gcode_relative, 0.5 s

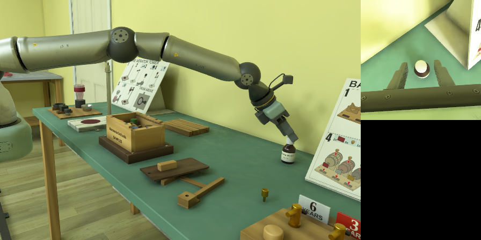R 756 -493 90, 53 -36 -77, -56 -83 0, 50. Camera -11 -947 332, 60 77 -24, 79 -61 3

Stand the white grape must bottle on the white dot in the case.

G91 G1 X3.3 Y-2.7 Z-5.2
